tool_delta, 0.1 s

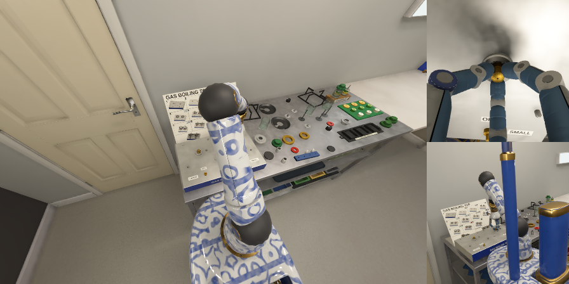R 120 638 534, 0 100 0, 100 0 -8, 10, tips 0 -14 147, 11 7 147, -11 6 147. Base. Camera 1595, 0 77 64, 100 0 0

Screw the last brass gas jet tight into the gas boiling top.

R500500500500500506490t500516491i479488486m521488486 B500500500
